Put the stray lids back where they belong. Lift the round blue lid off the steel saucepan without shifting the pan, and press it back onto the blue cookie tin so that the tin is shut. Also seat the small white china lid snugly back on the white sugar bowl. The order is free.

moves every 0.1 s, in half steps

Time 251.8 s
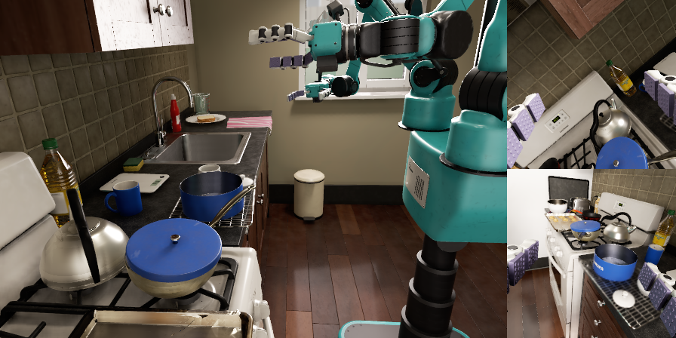C521 R543555567448507415415511552116e604472581 L501508431406507534534542584116e638446443

R503496497500500500460 L503498497
R488506492504502496460
R467518481512504492460
R438534470520508487460
R417548459528512483460
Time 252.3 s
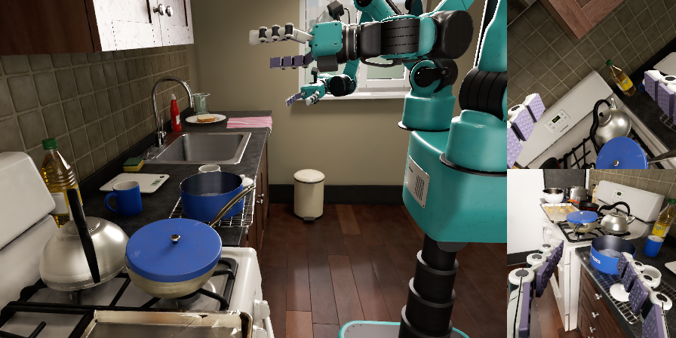C521 R536559564447516417418512555066e602471578 L501508431406507534533542584116e638446443

R402556454532516479472
R396560451534516478500
R395560452535516476500 L503496497
R398562452535516476500
R398564452535518476500
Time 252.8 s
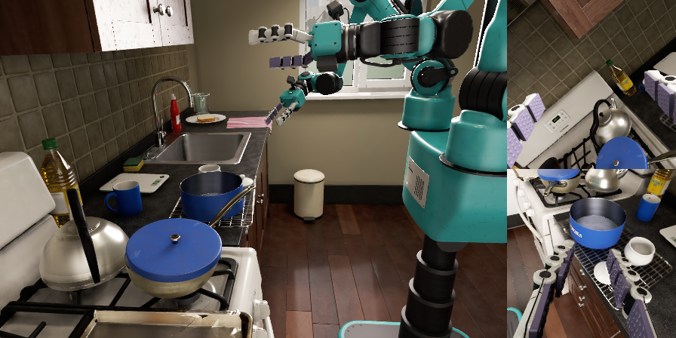C521 R513573554444545430426510566042e594468566 L501508431406507534533542584116e638446444

R399566454535518476500
R403572456535518476500
R409580459537518478500
R421582464535516479500
R438580470531514480500
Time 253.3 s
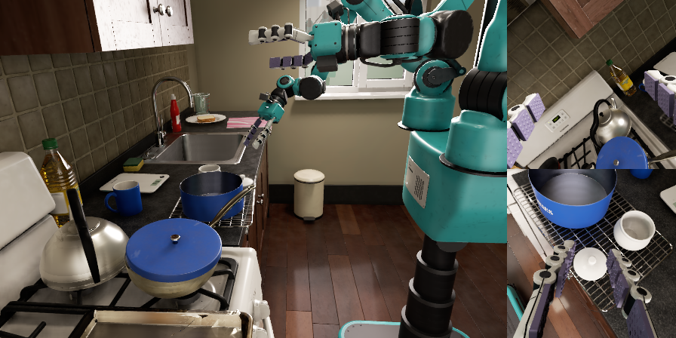C521 R492591545447570452436504576042e583471554 L501508431406507534533542584116e638446444

R459568478523512484500
R477554486518508490500
R490532495510506493500
R499514499
hold
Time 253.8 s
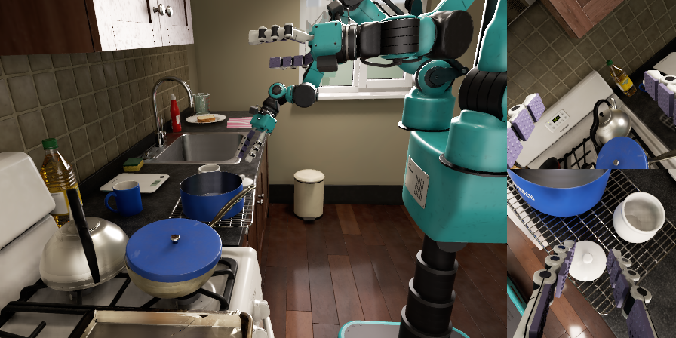C521 R488600543450578462440500580042e577476549 L501508431406507534533542584116e638446444

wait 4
R503496500
R503494500
hold
hold
hold
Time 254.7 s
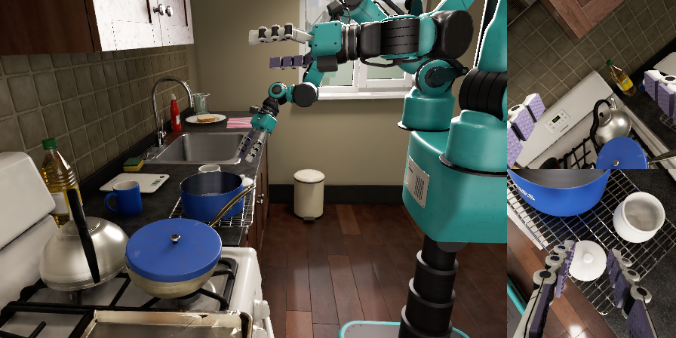C521 R488600543450578462440500580042e577476549 L501508431406507534534542584116e638446444

R500514497
R496534496
R490560492
R486572491503500500500
R489568491
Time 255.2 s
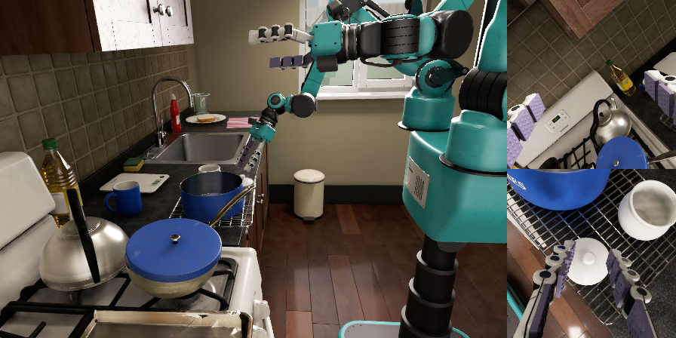C521 R486611542449578462440500580042e571483550 L501508431406507534534542584116e638446444

R493552493
R496534496
R499520496
hold
R501502499
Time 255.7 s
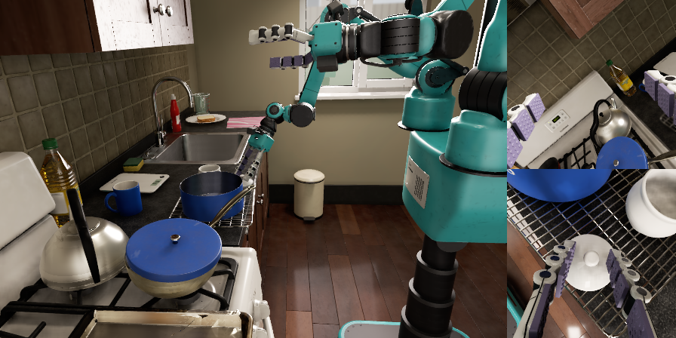C521 R485617541450578463440499580042e567490550 L501508431406507534534542584116e638446444

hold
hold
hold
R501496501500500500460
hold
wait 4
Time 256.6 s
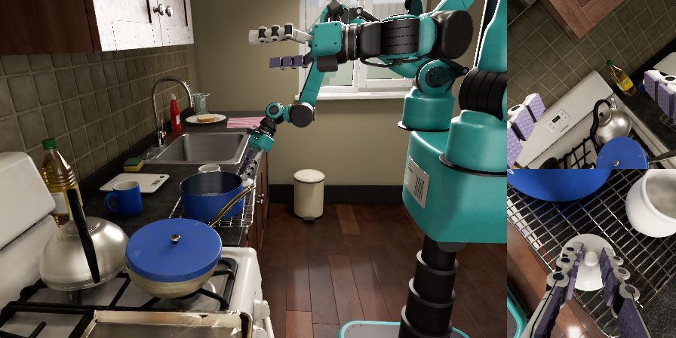C521 R485618541450578463440499580018e567490550 L501508431406507534534542584116e638446444

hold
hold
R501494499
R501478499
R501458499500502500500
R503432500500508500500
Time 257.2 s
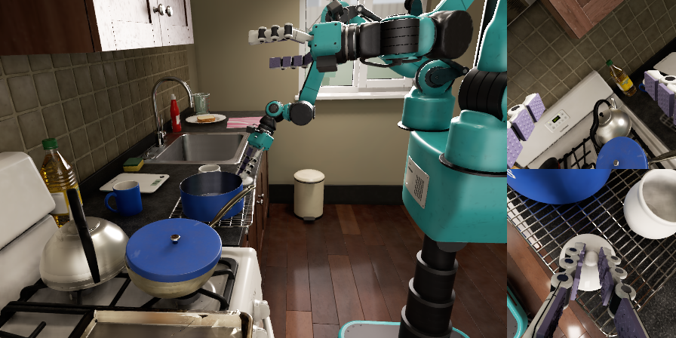C521 R484615541450578463440500580018e568488550 L501508431406507534534542584116e638446444

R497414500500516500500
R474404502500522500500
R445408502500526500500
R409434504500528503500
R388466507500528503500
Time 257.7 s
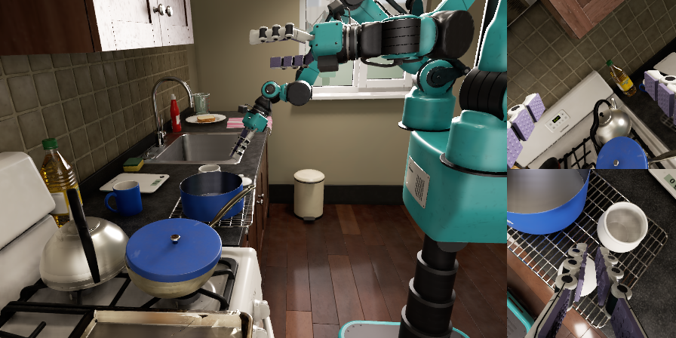C521 R477597541445579471453500588002e576476544 L501508431406507534533542584116e638446444

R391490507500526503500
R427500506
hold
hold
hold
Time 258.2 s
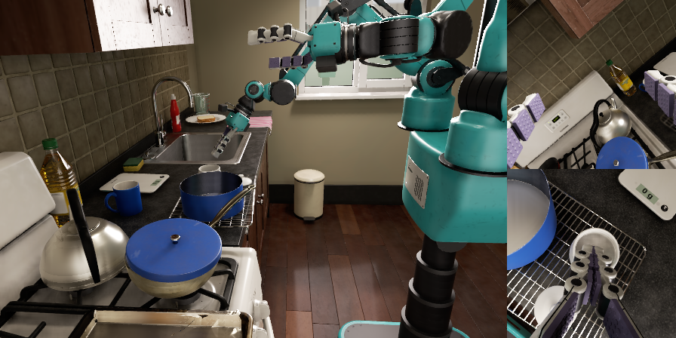C521 R462596542442578478464500593000e572480543 L501508431406507534534542584116e638446444

hold
R500498500
R503498500500500500540
R517506501500496500540
R537520499500490500540
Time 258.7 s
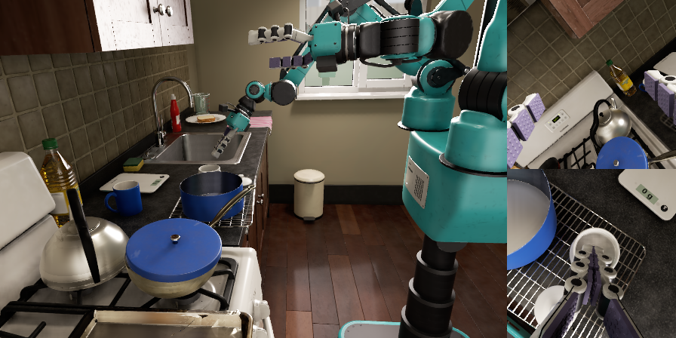C521 R462597542442578477463500593000e572480543 L501508431406507534534542584116e638446444

R558536499500482500540
R574550498499478501530
R584560497499474501500
R584566500500474500500
R568562498499476499500
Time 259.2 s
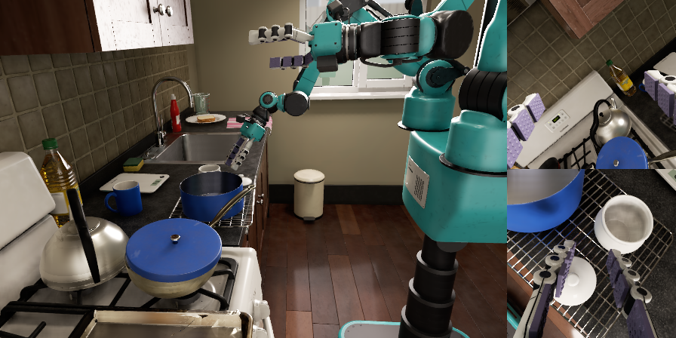C521 R477608542445577468449499586042e570484547 L501508431406507534534542584116e638446444

R545556499500480497500
R526542498499486499500
R513528499
R506514500499496499500
R503504500
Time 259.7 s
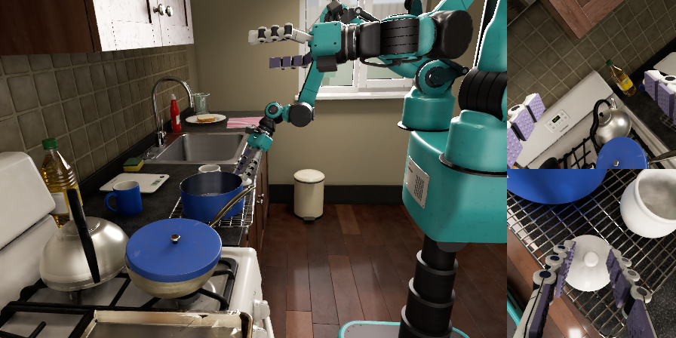C521 R483617542449577462441500581042e567490551 L501508431406507534534542584116e638446444

R501498501501498499500
hold
R501496499
hold
hold
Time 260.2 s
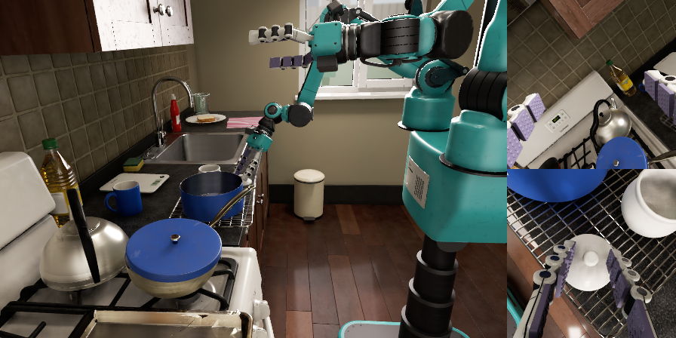C521 R483618542450578462440500580042e567490551 L501508431406507534534542584116e638446444

R503498500500500500460
R503498500500500500460
R503498500500500500460
hold
hold
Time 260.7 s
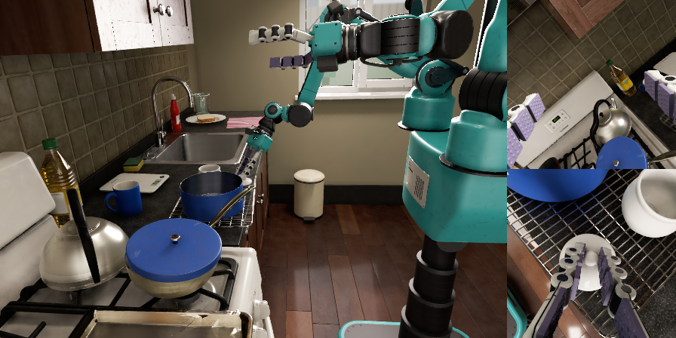C521 R483618542450578463440500580018e567490551 L501508431406507534533542584116e638446444

hold
R500490500
R500474500
R501452499500504500500
R503428500500512500500
R494410500500518500500
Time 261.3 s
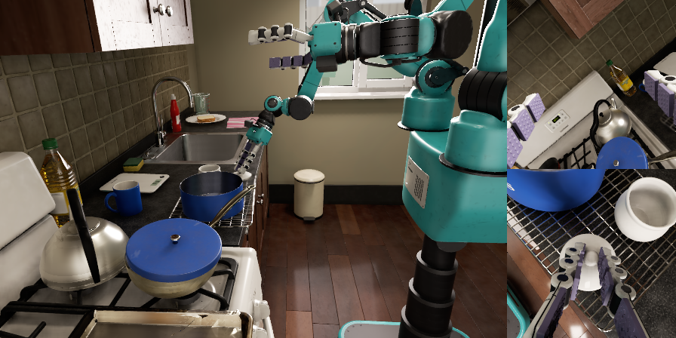C521 R483609542449578464443500582018e570485549 L501508431406507534533542584116e638446444

R470402500500524500500
R441412500501526499500
R406442501501528499500
R389472503500528500500
R392494503499526501500
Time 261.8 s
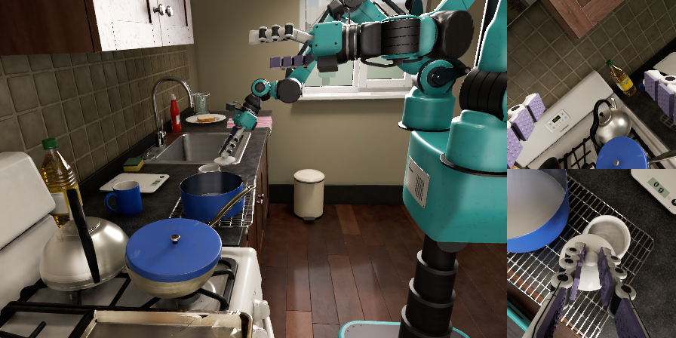C521 R467596542445580475460501592018e574477543 L501508431406507534533542584116e638446444

R409504504500522503500
R435512502
R459514502
R482510501
hold
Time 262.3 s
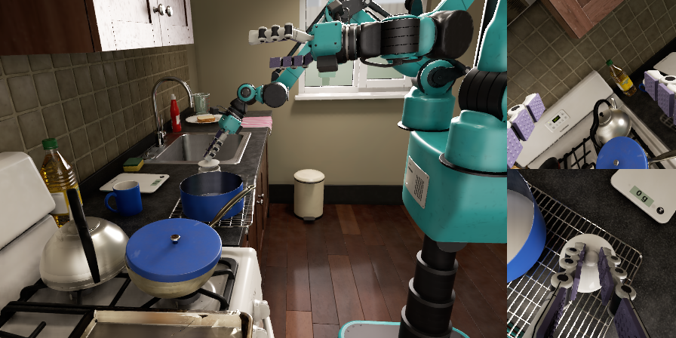C521 R455599543442579480468500595018e568484542 L501508431406507534534542584116e638446444

hold
hold
R501504501
R503510503501500499500
R503516503
R503516503
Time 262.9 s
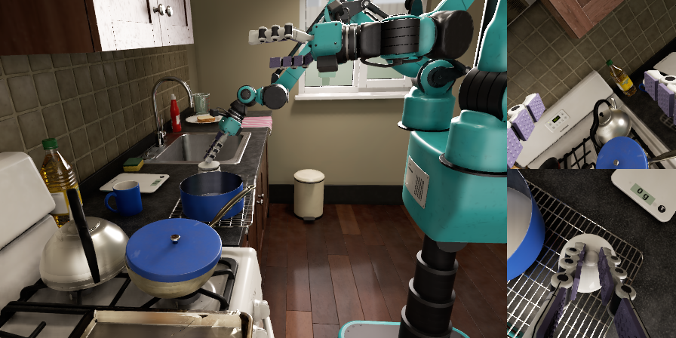C521 R455601543443579480468500595018e567486542 L501508431406507534534542584116e638446444

R503514500
R503512500
R503508500
hold
hold
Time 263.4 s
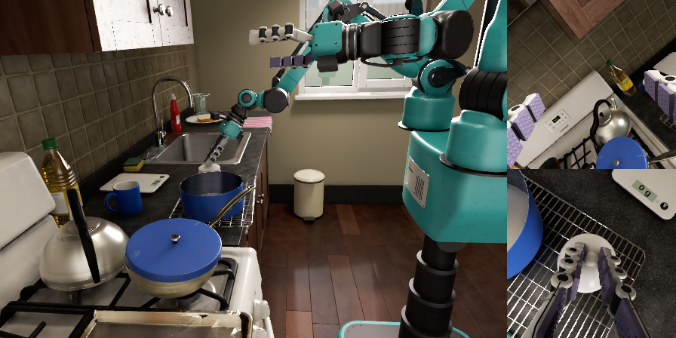C521 R455603543442579480468500595018e566488542 L501508431406507534533542584116e638446444

hold
R500502500500500497524
hold
hold
R501498499500500500500
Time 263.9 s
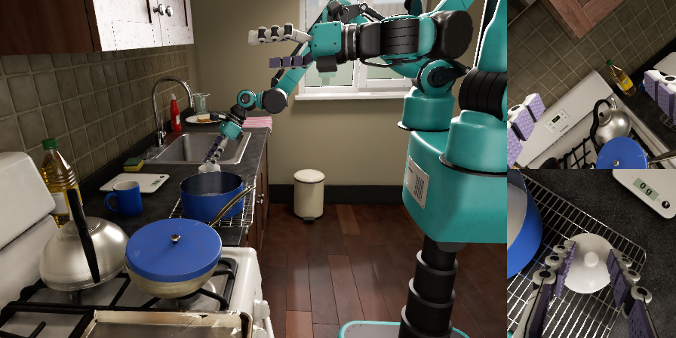C521 R454604543443580480468500595042e566488542 L501508431406507534534542584116e638446444

hold
hold
hold
hold
hold
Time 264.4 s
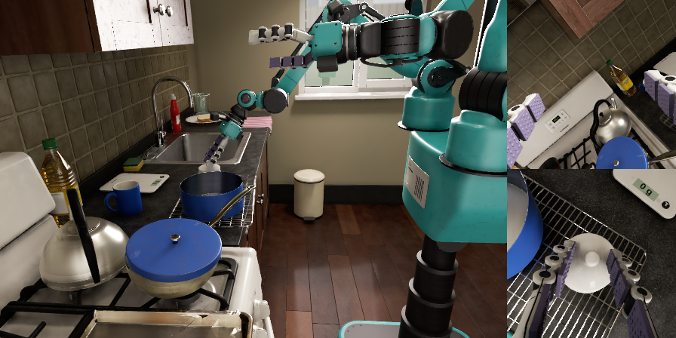C521 R455604543442579480468500595042e566488542 L501508431406507534533542584116e638446444

R507482502 L491520490503498494460
R517464506 L477544478505494487460
R538444512 L459574464508492479460
R558434520 L448592455510490475460
R578434527 L443604452511488471460
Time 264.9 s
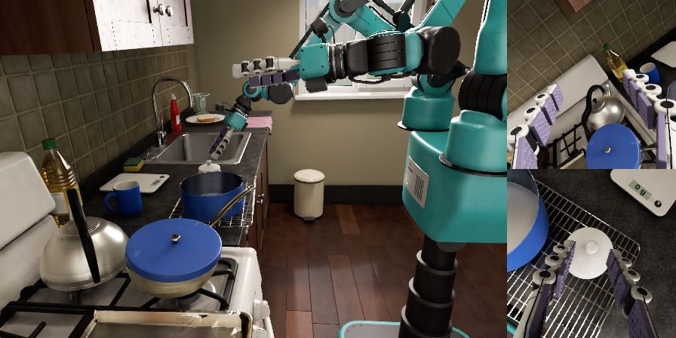C521 R461595545443579481468500595042e571481543 L493521425406516530534534588076e625446438

R589440530 L443606449510488469466
R595446530 L442606450511488468500
R593450532 L442606450511488468500
R583458530 L442606450511486468500
R567466523 L442608450510488469500
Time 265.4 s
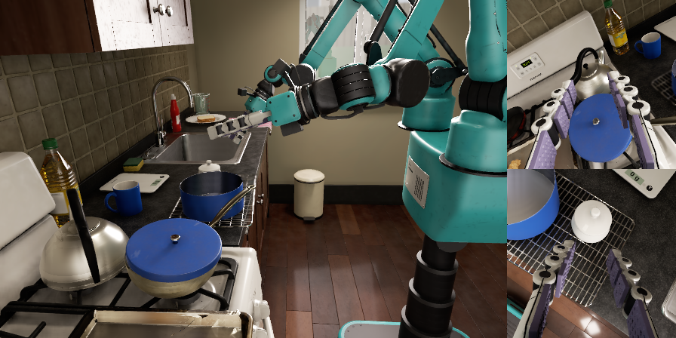C521 R481584552442579481468500595042e586466544 L480546414409534524531518593042e601452427

R542478513 L441608453510488469500
L441608456510488469500
L441610459511486468500
L444608465511488468500
L450600472509488471500
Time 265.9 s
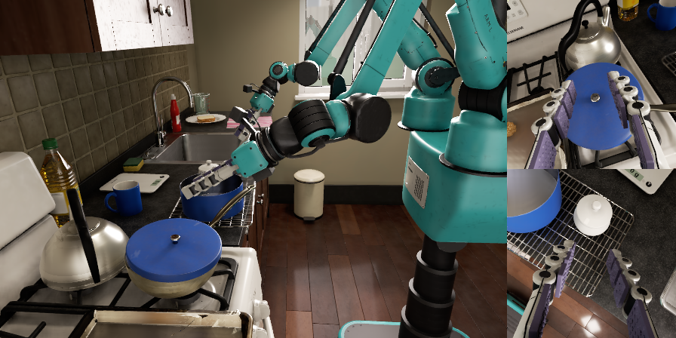C521 R484582553442579480468500595042e589463545 L466571405417552520525503597042e581464419

L458586481507490475500
L471566491505492482500
L480546499505494487500
L491524502
hold
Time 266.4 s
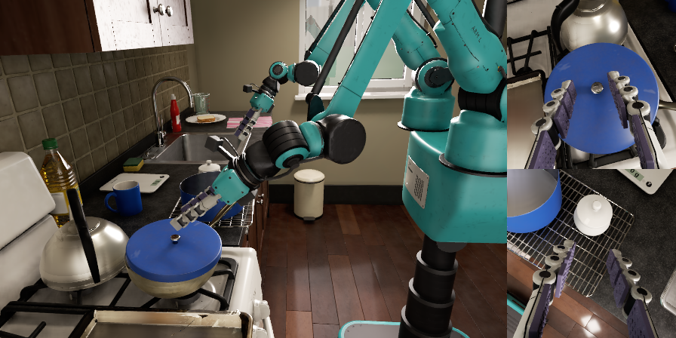C521 R484582553443579480468500595042e589463545 L460583403423560518520496598042e572473416

hold
hold
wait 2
L503494500
L504492502
hold
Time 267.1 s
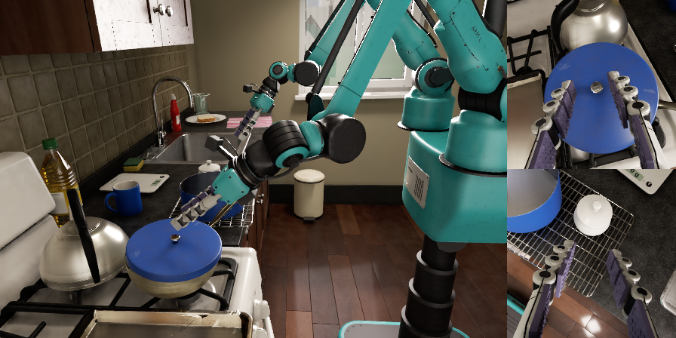C521 R484582553442579480468500595042e589463545 L461583403423561518520496598042e572473416

hold
hold
L490520504
L478544509
L473560511
L473558511499502499500
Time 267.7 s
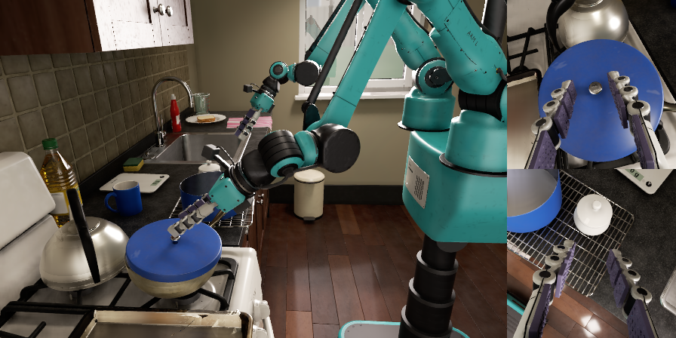C521 R484582553442579480468500595042e589463545 L457589404422560518520496598042e567478416

L481544509
R504496502 L488528508
L496512504
hold
hold
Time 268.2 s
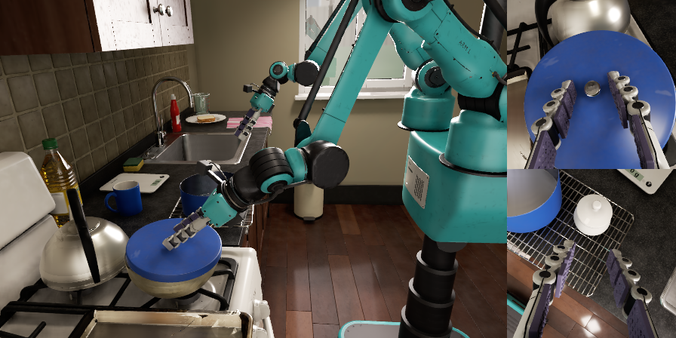C521 R484582553442579480468500595042e590463545 L454596405423561519521497598042e563484415

hold
L503496500500500500460
L503496500500500500460
L503496500500500500460
hold
hold
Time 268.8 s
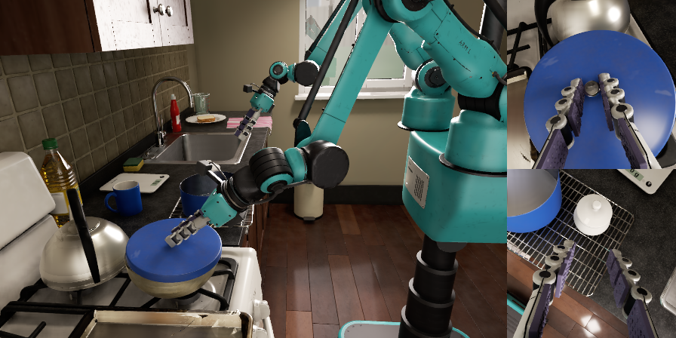C521 R484582553442579480468500595042e589463545 L454596405423561519521497598020e563484415

hold
L501486501
L503468500
L503444506500502500500
L503422516499508496500
L506420543496514493500
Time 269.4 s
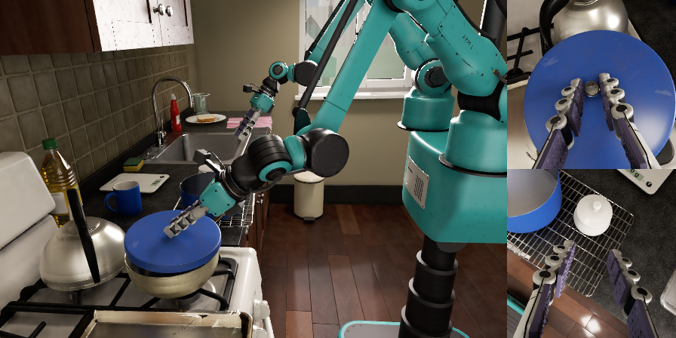C521 R484582553443579480468500595042e589463545 L454589406424562520523497597020e566478417

L510434580492516488500
L511458614491518487500
L512478632491518487500
L513490637493520490500
L513494637496520496500
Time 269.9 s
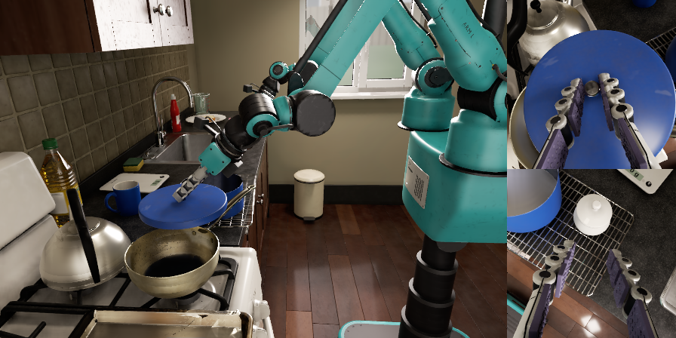C521 R484582553442579480468500595042e589463545 L456580429434571525535500594020e572469428

L515494635500520500500
L516496637501520501500
L516496637501520501500
L516496637500520500500
L515494635500520500500
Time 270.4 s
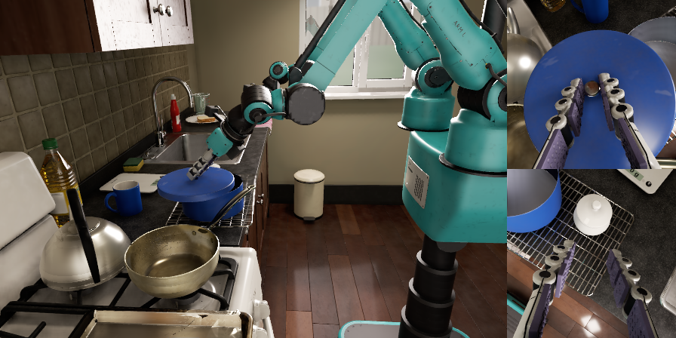C521 R484582553442579481468500595042e590463545 L459580459438571534549501587020e572468439

L515494635501520499500
L515498635503522500500
L513506634501522501500
L513524618501520501500
L510544591500516500500
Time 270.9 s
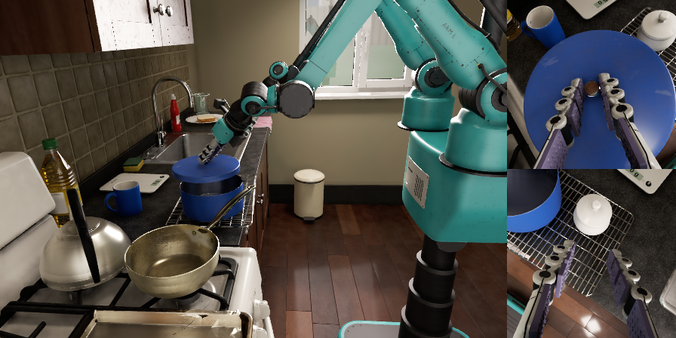C521 R484582553442579480468500595042e590463545 L461582488444571543561500579020e570470450

L509556557501512499500
L504554529
L504540510500504500500
R503496497 L504520502
hold
